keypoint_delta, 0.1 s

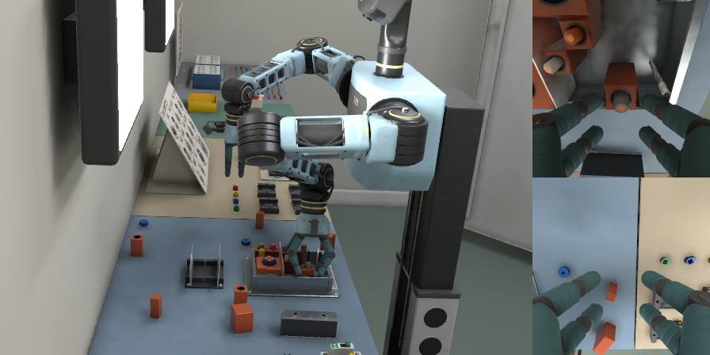R -49 670 1794, 0 100 0, -5 0 100, 37, tips 19 -27 131, 19 27 131, -19 27 131, -19 -27 131. L 149 777 1436, -1 97 -26, 100 2 4, 37, tips 18 26 131, 19 -26 131, -19 -26 131, -19 26 131. Base. Camera 1722, 2 36 93, 100 -6 0

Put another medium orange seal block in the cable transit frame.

R500500517500501504500501495t500500500i500500500m500499499r500500499 L496467506498499500507499498t500498500i500503500m500503500r500497500 B500500500
